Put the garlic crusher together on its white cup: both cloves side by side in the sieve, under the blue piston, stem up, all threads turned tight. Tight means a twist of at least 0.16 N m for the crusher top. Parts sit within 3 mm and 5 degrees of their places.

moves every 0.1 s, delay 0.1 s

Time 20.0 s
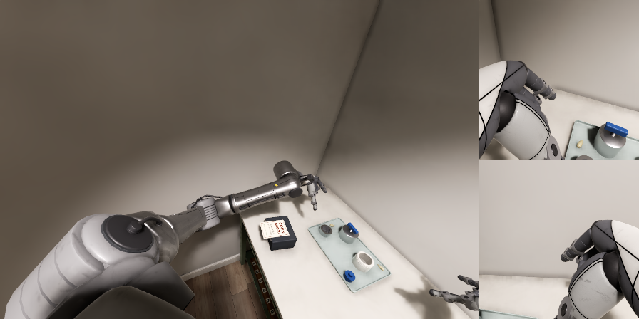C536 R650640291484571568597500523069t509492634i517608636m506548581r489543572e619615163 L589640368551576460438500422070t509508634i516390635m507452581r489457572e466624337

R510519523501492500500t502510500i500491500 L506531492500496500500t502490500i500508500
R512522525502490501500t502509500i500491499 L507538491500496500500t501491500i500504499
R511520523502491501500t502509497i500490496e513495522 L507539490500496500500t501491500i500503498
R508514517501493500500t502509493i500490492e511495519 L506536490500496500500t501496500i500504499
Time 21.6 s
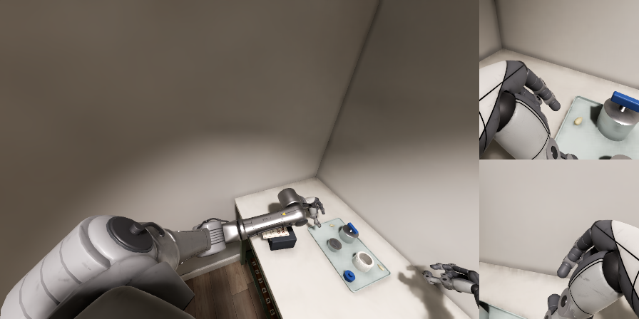C536 R656652304471569566592500540012t516530622i518569623m506547580r489543571e624615174 L594666362554577465446500416041t512489634i516410636m507453580r489457571e472636322

Ri500501500m500500501
Rm500500501r500500501 L499499499
L497500491499496498500
L494502480498490496500
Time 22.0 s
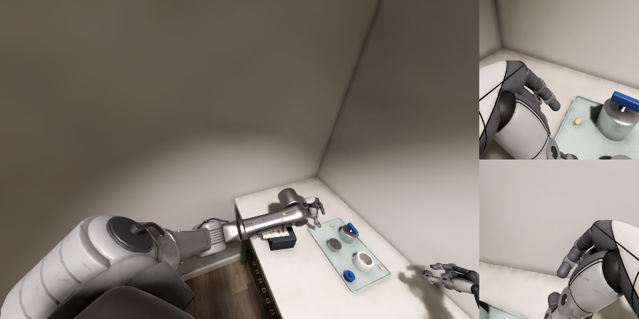C536 R656652304471569566592500540011t517531622i518570623m507547580r489543571e624615174 L594666360555576466448500415041t512489634i516410636m507453580r489457571e472637319

L491504469497484494500e495526454
L490504461497481493500e493526445
L491504462498481493500e495521447
L493503469498484493500e497515456
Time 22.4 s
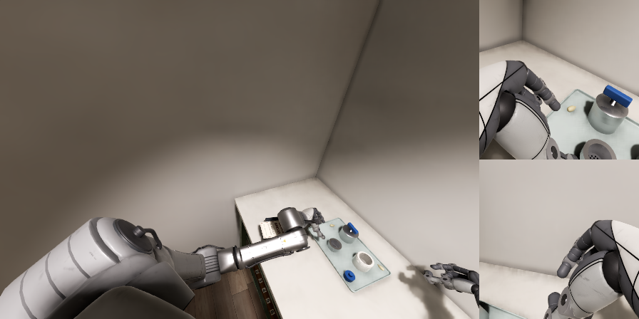C536 R656652304471569566592500540011t517531622i518570623m507547580r489543571e624615175 L591668347569569480472500404041t512489634i516410636m507453580r489457571e469648298

L496502481499491495500e499508472
L498501492e501502489
L498500499500499500500e501500499
hold
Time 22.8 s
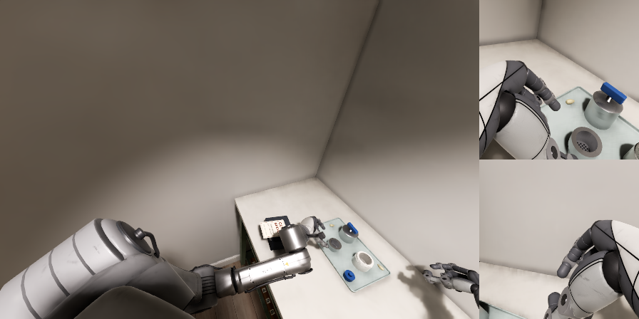C536 R656652305471569566592500540011t517531622i518570623m507547580r489543571e624615175 L590668342573566485480500402041t512489634i516410636m507453580r489457571e468650290

L499499500
L506505498e505497507
L515513496e509495515
L521518496e513493518
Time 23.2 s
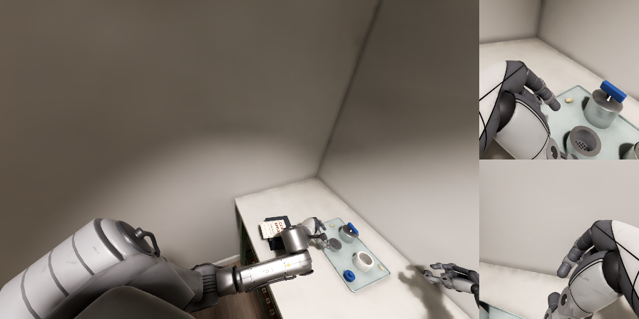C536 R656652304471569566592500540011t517531622i518570623m507547580r489543571e624615175 L594671341573567485480500402041t512489634i516410636m507453580r489457571e470649293

L523521496e517492517
L519518496e517493510
L513512496
L506506497
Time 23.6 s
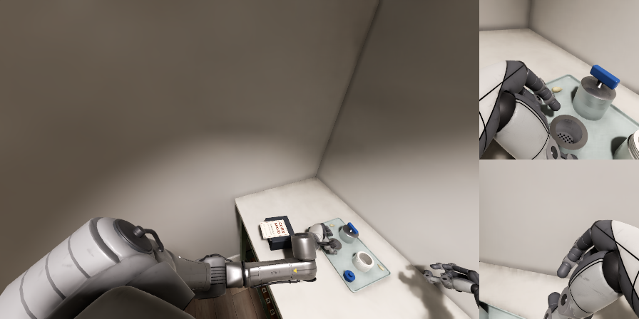C536 R655652304471569566592500540011t517531622i518570623m507547580r489543571e624615175 L603679339573567485480500402041t512489634i516410636m507453580r489457571e476646296

hold
L499499500
Lt500502500
Lt500499500i500503500
Lt500498500i500504500
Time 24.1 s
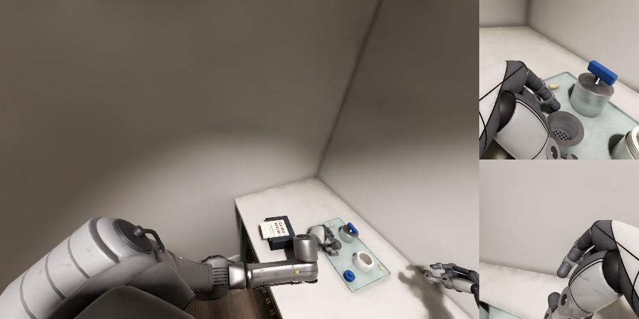C536 R656652304471569566592500540011t517531622i518570623m507547580r489543571e624615175 L603680339573567485480500402042t512489634i516410636m507453580r489457571e477646296

Li500504500
Lt500498500i500505500
Lt500498500i500505500
Lt500498500i500505500
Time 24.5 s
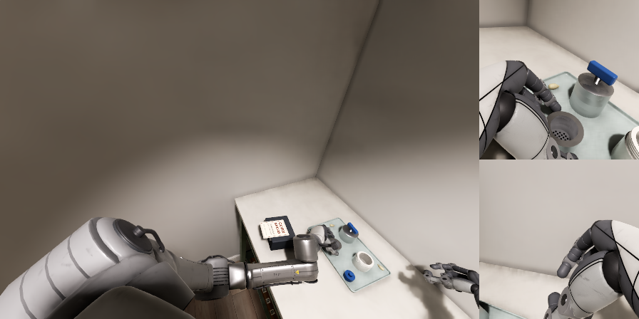C536 R655652304471569566592500540011t517531622i518570623m507547580r489543571e624615175 L603680339573567485480500402036t512487634i516416636m507453580r489457571e477646296

Lt500498500i500506500
Lt500497500i500506500
Lt501497500i500506500
Lt500500499i500503500
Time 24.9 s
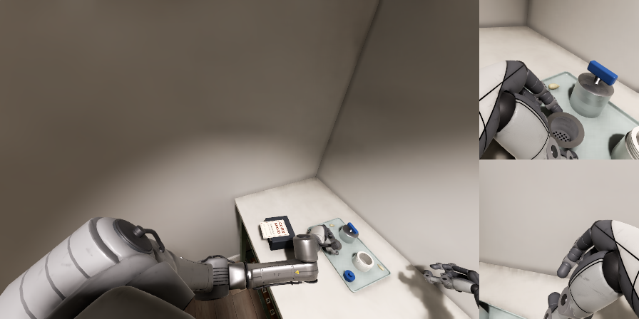C536 R655652304471569566592500540011t517531622i518570623m507547580r489543571e624615175 L603680339573567485480500402032t513485634i516421636m507453580r489457571e477646296

Lt500493499i501509498m500500499r500500499
Lt501486498i502515496m500500496r500500497
Lt501481498i502517496r500500497
Lt501481498m500500497r500500497
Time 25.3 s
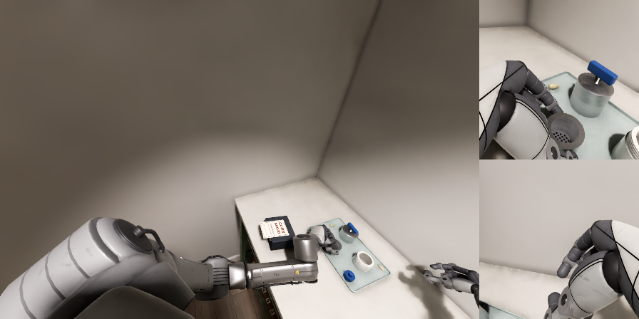C536 R655652304471569566592500540011t517531622i518570623m507547580r489543571e624615175 L603680339573567485480500402030t513485634i517424635m507453577r489457569e477646296

L499490499t501480497i501517496m500500497r500500497
L500477499t501481497m500500497r500500497e499496513
L508470491500504500500t501482497m500500497r500499497e501491526
L518469479500508500500t501482497m500500497r500499497e509488526
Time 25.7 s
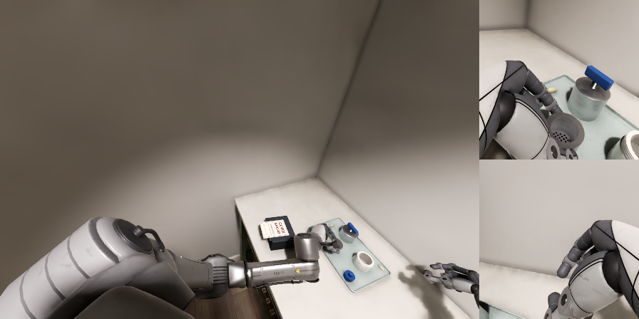C536 R655652304471569566592500540011t517531622i518570623m507547580r489543571e624615175 L604674339573566485479500402029t513484634i515424635m507453573r489457566e476645302

L521474476500509500500t501482497m500500497r500499497
L518482479500508500500t501482497m500500497r500499497
L510490486500505500500t501482497i503518495m500499497
L502496494t500482497r500499498
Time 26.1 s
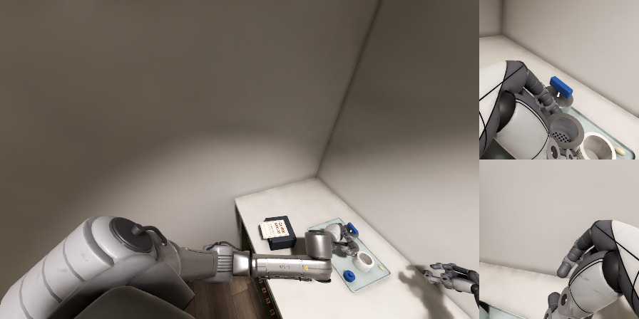C536 R655652304471569566592500540011t517531622i518570623m507547580r489543571e624615175 L613665329571567476468500405029t513484634i515424635m507453570r489455562e481642306

L499498499499501500500t500482497r500499499
Lt501482498r500499499
Lt501482498i503517496
Lt501481497
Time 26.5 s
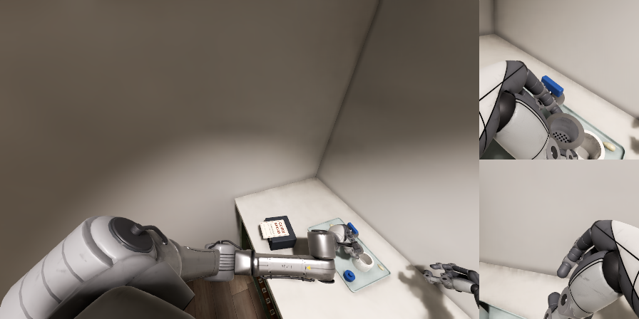C536 R655652304471569566592500540011t517531622i518570623m507547580r489543571e624615175 L613664328570567475467499406030t513484634i516424635m507452568r489454560e482641306

L506500496t500481497
L517500492t501481497
L523501489t501481497
L523502488t501481497e525493491
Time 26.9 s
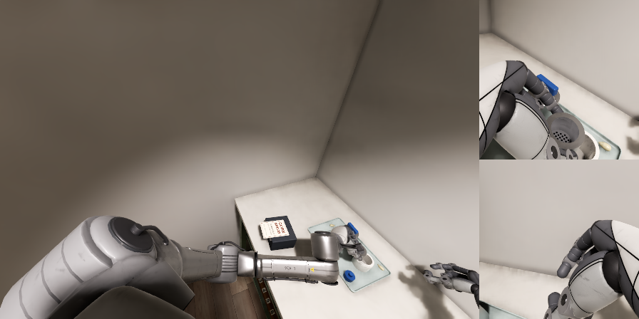C536 R656652304471569566592500540011t517531622i518570623m507547580r489543571e624615175 L617665327570567475467500406030t513484634i517424635m507452568r489454560e486641304

L516505491t501481497e518495494
L506509496t501481497
L500512499t501481497
L498512500t501481497
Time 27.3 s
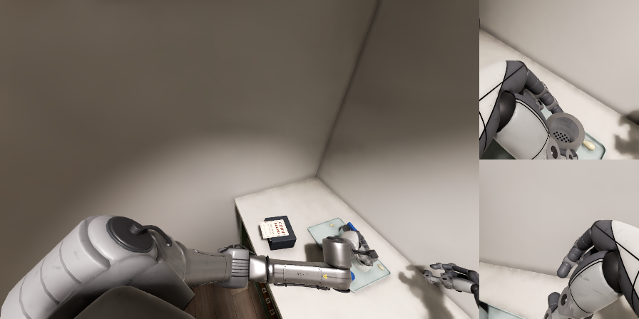C536 R655652304471569566592500540011t517531622i518570623m507547580r489543571e623615175 L624668323570567475467500406030t513484634i517424635m507452568r489454560e492639301

L498509500t501481497
Lt501481497
Lt501482498
Lt501482497
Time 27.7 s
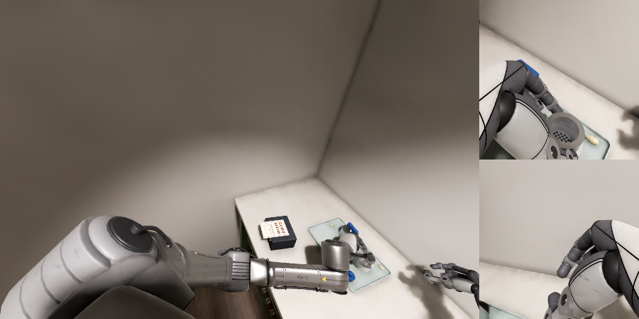C536 R655652304471569566592500540011t517531622i518570623m507547580r489543571e624615175 L624672323570567475467499406030t513484634i517424635m507452568r489454560e493640300

Lt500484498i501516496
Lt500493500i500507499
Lt500501500i501500500
Li501499500
hold
Lt500500499i500499500
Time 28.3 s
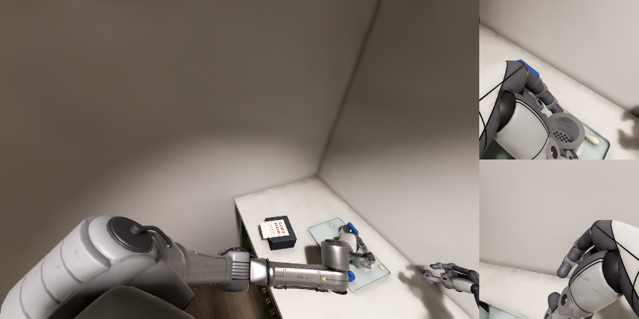C536 R655652304471569566592500540011t517531622i518570623m507547580r489543571e624615175 L624672323570567475467499406033t513486634i517422636m507452568r489454560e493640300

Lt500501500i500498500
Lt499505500i499493500m500500502r500501502
Lt499508500i499488500m500501506r500501505
Lt499505500m500500506r500503507
Lt500501500m500500507r500502507
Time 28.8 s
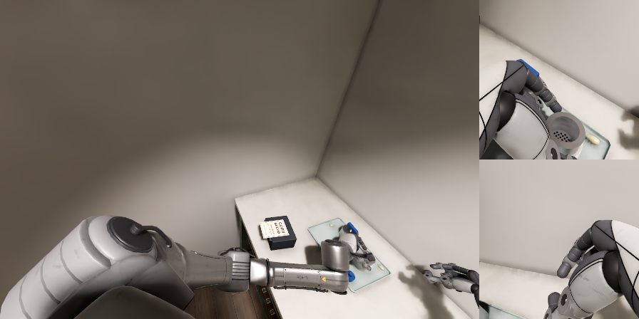C536 R655652304471569566592500540011t517531622i518570623m507547580r489543571e624615175 L624672323570567475467500406045t512493634i516411636m507452573r489455565e493640299

Lt500498500m500500506r500501506
Rt500501500 Lt501497500m500501505
R494504505494499497500t500502500i500499500 L494492501t501497500
R488512511485497493500t501507498i501493498m500500498r500500498 L488483504t500500501r500500501
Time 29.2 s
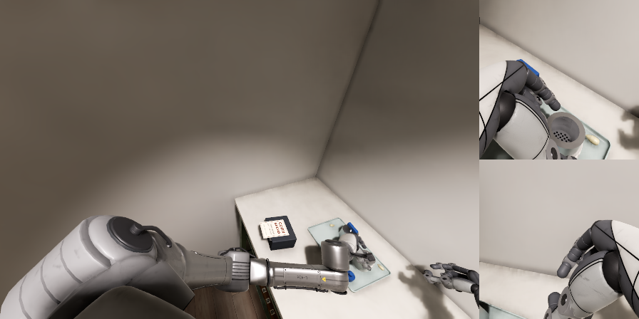C536 R655653305472572563591500541010t517532622i518570623m507547580r489543571e624614176 L624671324570567475467500406042t512490634i516410636m507453580r489456571e492640300

R483518517477496489500t500501500i500498500m500500501r500501500 L480477510t500497500i500504500e483500517
R481520520474496487500m500500501r500500501 L473475516500501500500t501494500i500507500e477499524
R480521520473495487500m500500501r500500501 L468477523t502491500i500510500e473497527
R480522519473495486500t500499500 L466482527500502500500t502491500i500510500e471495528
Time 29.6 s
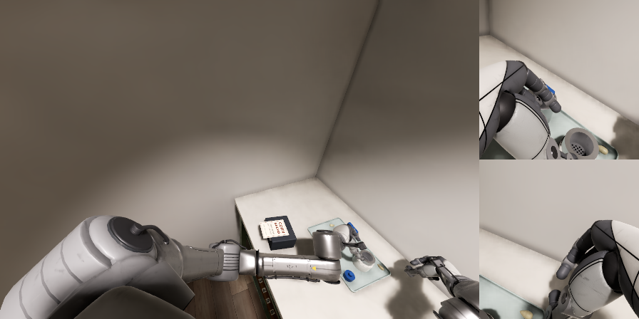C536 R648663312484594531589500547008t517534622i518568623m507547580r489544572e629612194 L613661330570567475466500406033t513485634i516416636m507453580r489457571e482640309

R482521518476496487500 L466486529501503501500t501492500i500511500e470493529
R483518516479496488500 L466488530t501493500i500506500e470491530
R488511510486497492500 L466489530500502500500t501492500i500506500
R495503504494499496500 L466489530500503501500t500501500i500504499
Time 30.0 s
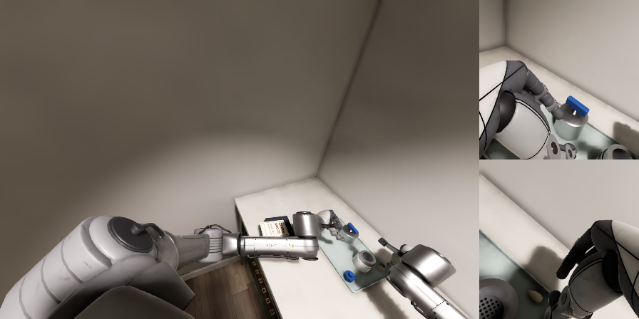C536 R643672316499600501586500551008t517533622i518568623m507547580r489544572e628612213 L599656343569567473463500407019t514475634i517426636m507453580r489457571e468637320

L470490527t500496499i501510498m500500499r500500499
L475491523500502500500t500499500i500501500m500500501r501500500
L484495514t500496500m500500501r501500500
L493497505t500497501r500500501
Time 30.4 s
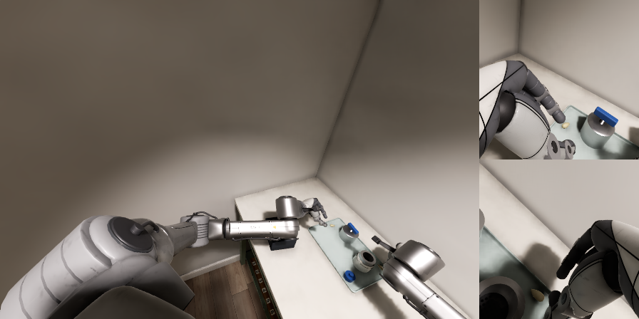C536 R643672317500600500586500551008t517533622i518568623m507547580r489544572e628612214 L589653353568568471460500408014t515472634i517430635m507453580r490457571e458633328

Lt500495499i500505499m500500499r499500499
Lt500499500i499499500m500500499r499500500
Lm499500500
Lm500500501
R498503500 Li500499500
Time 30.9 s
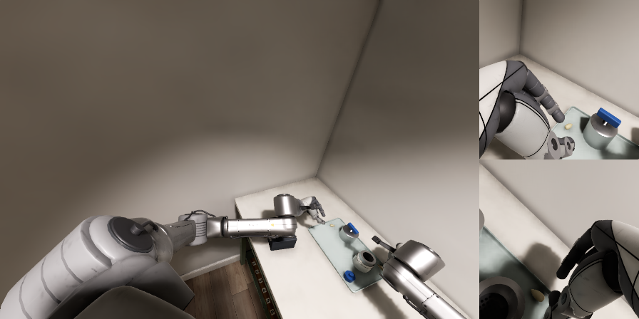C536 R643672317500600500586500551008t517533622i518568623m507547580r489544572e628612214 L588652353567568471461500408012t515470634i516430635m507453580r489457571e457632328

R499516500
R499526501
R499526501
R498520500
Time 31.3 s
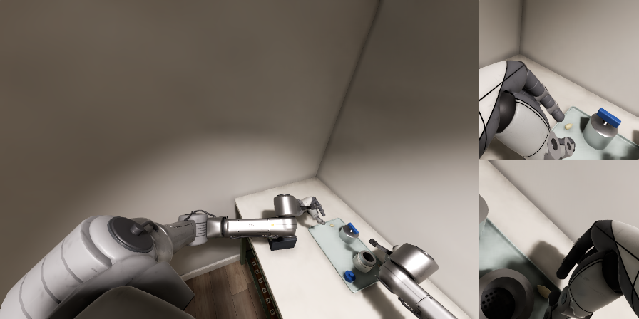C536 R643680317500600500586500551008t517533622i518568623m507547580r489544572e625616216 L588652353567568471461500408013t515470634i516429635m507453581r489457571e457632328

R496511497
R494503495e500501500
R493502495 Le501497504
R493503496
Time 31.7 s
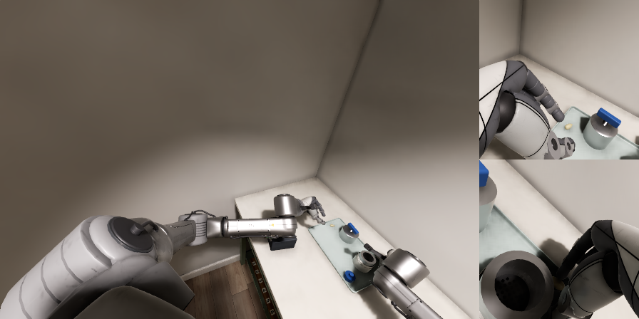C536 R641684316500600500586500551008t517533622i518568623m507547580r489544572e624617215 L588652353568568471461500408013t515470634i516429635m507453581r489457571e457632329

R494503497
R495502498t500502500
Rt501504500
Rt501504500
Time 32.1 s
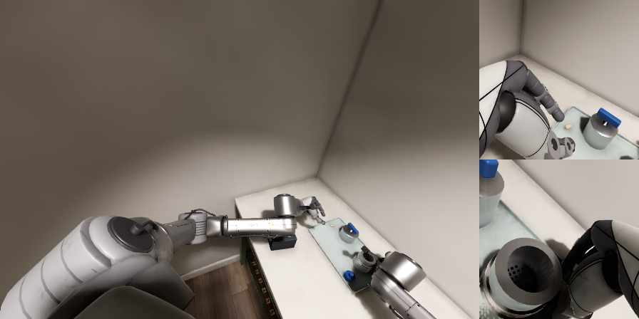C536 R639686315500600500586500551007t517534622i518568623m507547580r489544572e623618214 L588652353568568471461500408013t515470634i516429635m507453581r489457571e457632329

Rt501505500
Rt501504500
Rt501504500
R499499499t501504500
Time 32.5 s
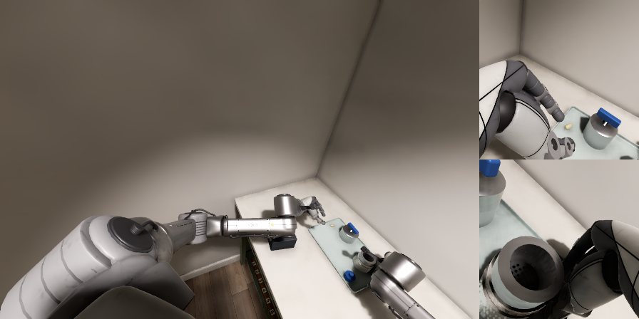C536 R639686315500600500586500551001t518540622i518568623m507547580r489544572e623618214 L588652353568568471461500408013t515470634i516429635m507453581r489457571e457632329

Rt501504500
Rt501504500
Rt500501500i500498500r500500499
Ri500500501
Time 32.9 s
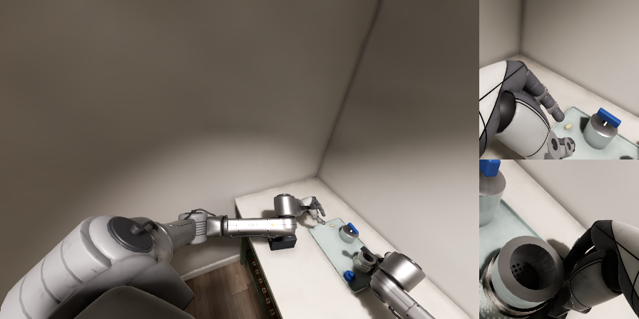C536 R639686315500600500586500551000t519544622i518568624m507547580r489544571e623618214 L588652353568568471461500408013t515470634i516429635m507453581r489457571e457632329

Rt500502500i500497500
Rt500502499i500498499m500500499
Rt500502499m500500497r500500498
R499497499t500503499i500497499m500500497r500500497
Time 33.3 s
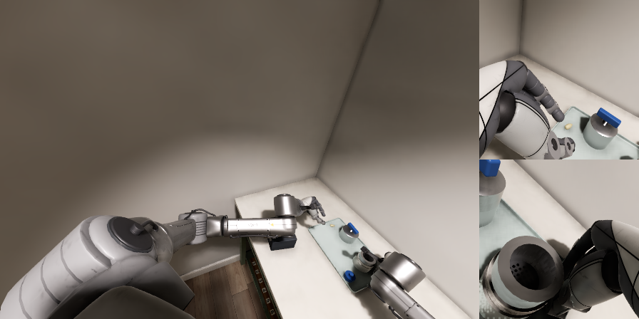C536 R639686315500600500586500551000t519545622i518567624m507547579r489544571e623618214 L588652353568568471461500408013t515470634i516429635m507453581r489457571e457632329

R499490499m500500497
R499480500500499500500m500500498r500501498
R498469501499496501500m500500498
R495464502499491502500
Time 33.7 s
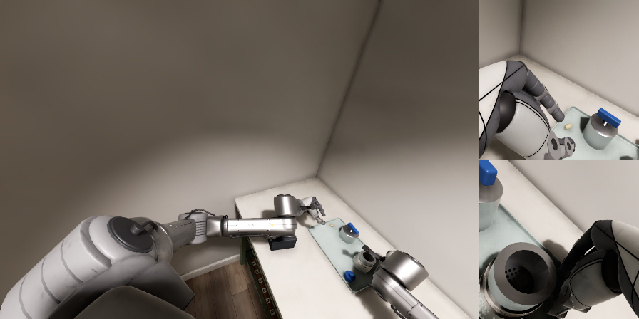C536 R639680315500600500585500553000t519545622i518566624m507547576r489544567e626615213 L588652353568568471461500408013t515470634i516429635m507453581r489457571e457632329

R489469506498483503500e517477501
R485478509497475503500e517474504
R483484511496472504500
R483489510495471504500
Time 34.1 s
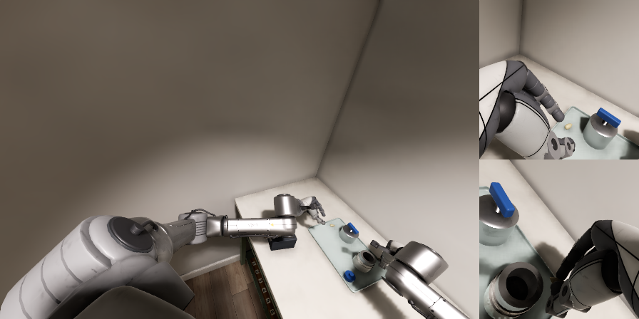C536 R634669318497600496566505575000t519545622i518566624m507547575r489545567e632606213 L588653353568568471461500408013t515470634i516429635m507453581r489457571e457632329

R483492510495471503500
R484496509496473503500
R487503507497480502500
R492507505498487501500
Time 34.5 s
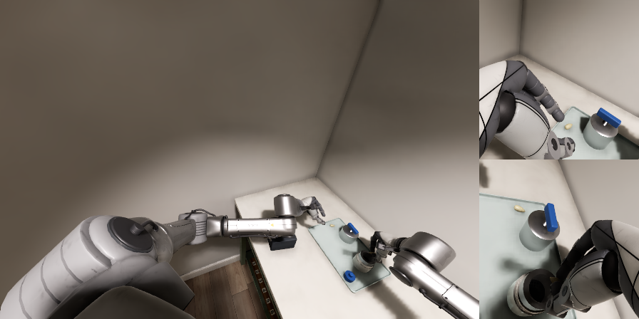C536 R627667322496599487531513594000t519545622i518566624m507547575r489545567e635599218 L588653353568568471461500408013t515470634i516429635m507453581r489457571e457632329

R495504502
R498501500
hold
hold
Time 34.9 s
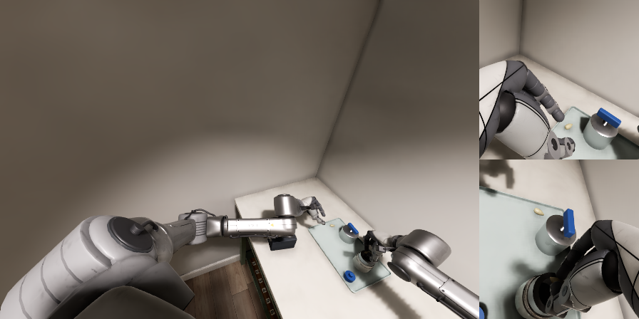C536 R626669323497599485523515596000t519545622i518566624m507547575r489545567e635598219 L588653353568568471461500408013t515470634i516429635m507453581r489457571e457632329

hold
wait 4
Ri500499500
Rt500501500
Rt500499500i500501500
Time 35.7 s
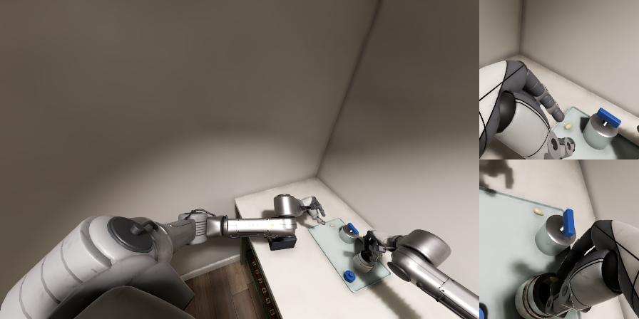C536 R626669323497599485524515596000t519545623i518567624m507547575r489545567e635598219 L588653353568568471461500408013t515470634i516429635m507453581r489457571e457632329

hold
Rt500499500i500501500
Rt500498500i500501500
Rt499493500i500504500m500500502r500499502
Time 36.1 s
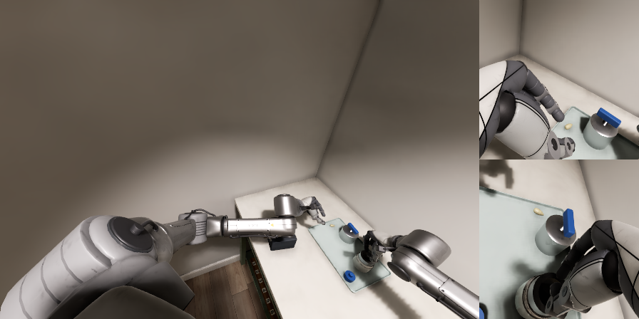C536 R626669323497599485524515596000t518543623i518568624m507547575r489545567e635598219 L588653353568568471461500408013t515470634i516429635m507453581r489457571e457632329

Rt498490500i499504500m500500504r500499503
Rm500500504r500499503
Ri500500499m500500503r500500502
R498497501i500498500 L497499497501500501500
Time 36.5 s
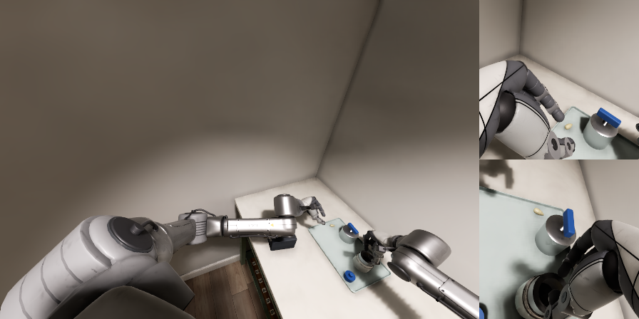C536 R626669323497599485524515596009t517534623i518572624m507547579r489543570e635598219 L588653353568568471461500408013t515470634i516429635m507453581r489457571e457632329

R496492507501499499500i500497500r500500501 L490499487501502501500
R494487517502498498500i500497500 L481499475501505501500
R490486529502498497500 L473499466501507502500
R487488539503497496500 L469498460501507503500e471499499
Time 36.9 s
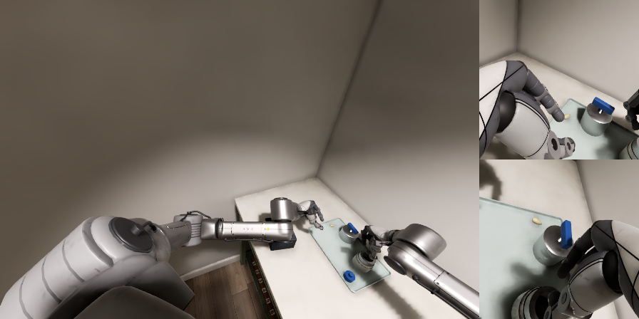C536 R624665329499599487522513597008t517533623i518569624m507547580r489543571e634598222 L582653345565570469456501410013t515470634i516429635m507453581r489457571e453633328

R486491543504497495500 L468498457501508503500
R486492544505497495500e484499539 L468499458501509502500
R486492544505497495500 L472499462501508502500
R487495542505497495500 L478499468500506502500
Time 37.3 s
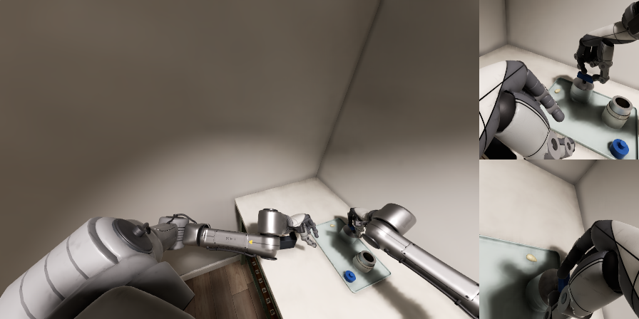C536 R618661350506600493518505598008t517533623i518569624m507547580r489543571e627597242 L568652325558573463446501416013t515470634i516429635m507453581r489457571e438633324

R489507537504497495500 L488499481500504501500
R491519528503498496500
R495524515
R499523503 L500499499
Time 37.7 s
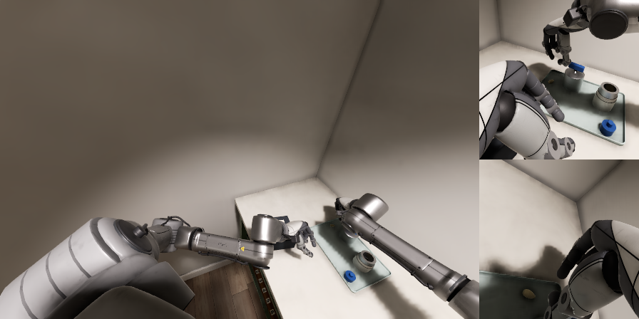C536 R615668363511599497515501599008t517533623i518569624m507547580r489543571e618601253 L565652321556573462443500418013t515470634i516429635m507453581r489457571e435633323

R501514498
hold
R499499497501500500500
R499499498
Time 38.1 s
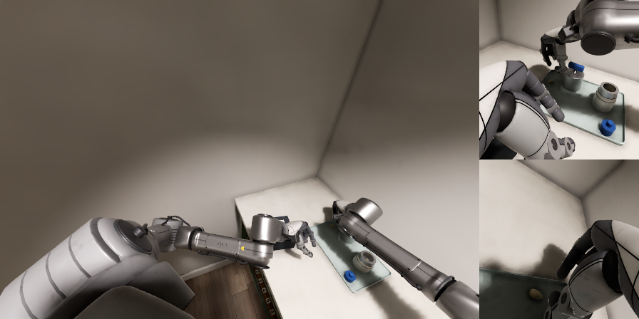C536 R615671363512599498515500599008t517533623i518569624m507547580r489543571e616603253 L565652321556573461443500418013t515470634i516429635m507453581r489457571e435633324

hold
hold
R501499499 L500500499
L501500498
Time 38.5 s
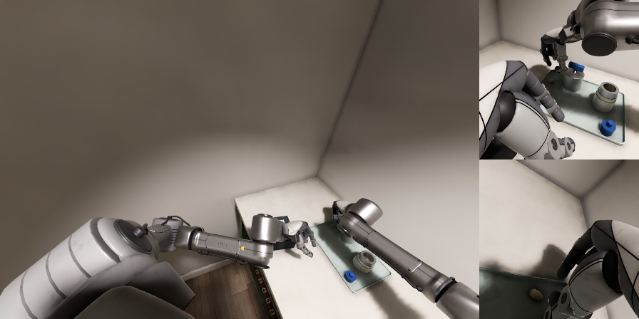C536 R615671363512599498515500599008t517533623i518569624m507547580r489543571e616603252 L565652321556573461443500418013t515470634i516429635m507453581r489457571e435633323

R501499498
L500499499
hold
R499499499
R499508500500498500500
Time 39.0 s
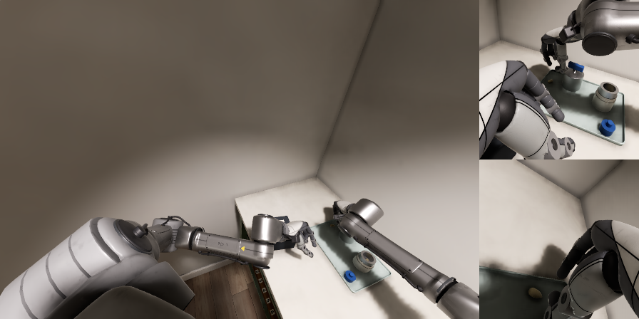C536 R616672363512599498515500599008t517533623i518569624m507547580r489543571e616603252 L565652321556573461443500418013t515470634i516429635m507453581r489457571e435633323

R499522500500495500500
R499529499500494500500
R499526499
R499516498501499500500
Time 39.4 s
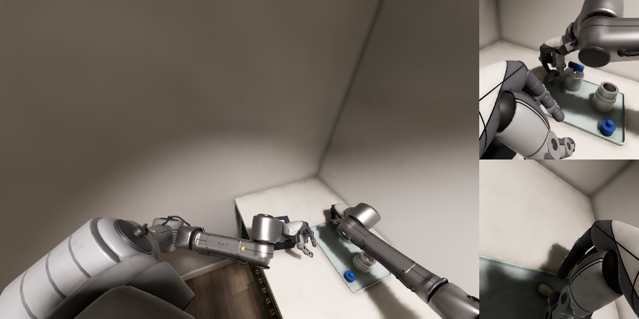C536 R615681363512599498508501600008t517533623i518569624m507547580r489543571e612607254 L565652321556573461443500418013t515470634i516429635m507453581r489457571e435633323

R499507495
R500502493
R500502493
R499503495
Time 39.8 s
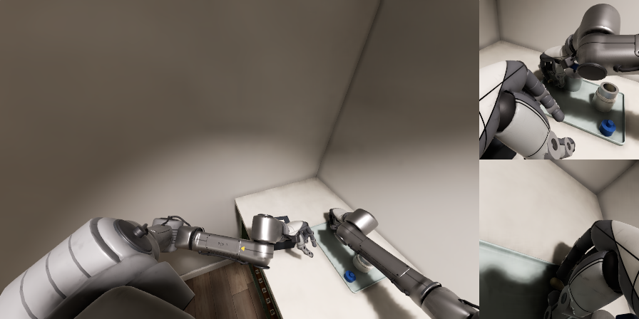C536 R615685362512599499508500600008t517533623i518569624m507547580r489543571e612609252 L565652321556573461443500418013t515470634i516429635m507453581r489457571e435633323

R499503496
R499502497e500498502
hold
R500499498
